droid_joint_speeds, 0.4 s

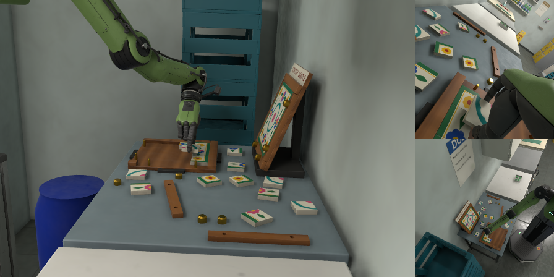R joints 27 19 47 -108 151, 404 -390 898, 0 0 -100, -97 -26 0, 30, tips 14 16 124, 15 77 125, 7 45 63, -10 44 56. Torso joints 922. Base. Camera -744 -921 1283, 89 37 -27, 39 -92 3

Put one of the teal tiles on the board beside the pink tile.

[-0.01, 0.00, 0.01, 0.00, 0.00, 0.85, 0.000, 0.000, 0.000, 0.000, 0.000, 0.000, 0.000, 0.000, 0.000, 0.000, 0.000, 0.000, 0.000, 0.000, 0.000, 0.278]
